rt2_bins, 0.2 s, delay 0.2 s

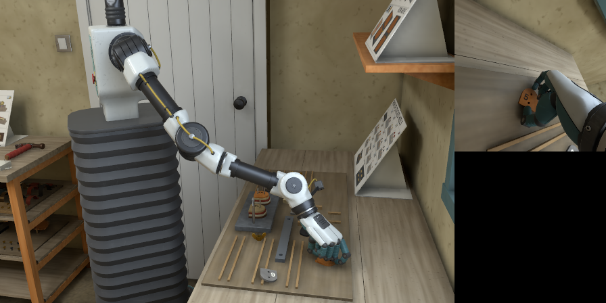R 412 -678 809, 0 0 -100, 47 -88 0, 26, tips 16 18 107, 16 75 107, 6 43 66, -9 40 58, -21 40 53. Base. Camera -143 -1591 1486, 28 90 -32, 95 -31 -4

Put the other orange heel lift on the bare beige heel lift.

0 128 128 136 128 128 128 226 128 128 128 128 128 128 128 129 128 128 128 128 128 129 127 128 128 128
